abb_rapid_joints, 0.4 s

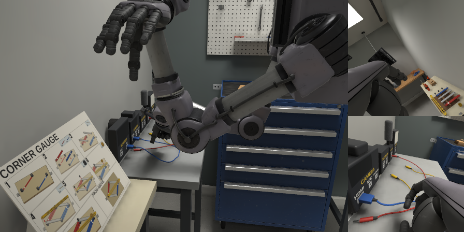R joints 13 -6 99 134 94 -82, 534 -256 59, 41 -6 -91, -18 -98 -1, 11, tips 15 28 108, 23 65 109, 5 44 74, -11 40 66, -27 37 60. L joints 48 -4 118 -81 -107 19, 407 409 498, 12 52 -85, -6 -85 -52, 96, tips 15 12 123, 26 -105 124, 5 -106 125, -16 -106 122, -40 -102 103. Torso joints 527. Base. Camera 230 872 571, 18 -93 -32, -98 -19 0
T_ROB_R: MoveAbsJ [13.1,-5.7,98.9,134.2,93.6,-81.5], vmax, fine, tool0;
T_ROB_R: g_MoveTo 10.9;
T_ROB_R: Set_thumb [15.3,28.3,108.2];
T_ROB_R: Set_index [22.5,64.8,109.4];
T_ROB_R: Set_middle [5.0,43.5,74.3];
T_ROB_R: Set_ring [-11.3,40.0,65.9];
T_ROB_R: Set_little [-27.0,37.4,59.7];
T_ROB_L: MoveAbsJ [47.8,-4.5,117.5,-80.8,-106.7,19.4], vmax, fine, tool0;
T_ROB_L: g_MoveTo 96.0;
T_ROB_L: Set_thumb [15.0,12.0,123.1];
T_ROB_L: Set_index [25.9,-105.4,124.4];
T_ROB_L: Set_middle [5.0,-106.2,125.3];
T_ROB_L: Set_ring [-16.1,-106.4,121.7];
T_ROB_L: Set_little [-39.7,-102.0,103.2];
Set_torso [526.6];
Set_base [0.0,0.0,0.0];

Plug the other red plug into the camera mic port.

T_ROB_R: MoveAbsJ [12.9,-5.9,99.0,134.1,93.5,-81.5], vmax, fine, tool0;
T_ROB_R: g_MoveTo 11.1;
T_ROB_R: Set_thumb [14.8,27.9,108.2];
T_ROB_R: Set_index [22.1,64.9,109.4];
T_ROB_R: Set_middle [5.0,43.3,74.8];
T_ROB_R: Set_ring [-11.6,39.9,66.0];
T_ROB_R: Set_little [-27.3,37.5,59.1];
T_ROB_L: MoveAbsJ [47.9,-4.4,117.6,-80.8,-106.7,19.2], vmax, fine, tool0;
Set_base [-4.5,5.1,1.2];
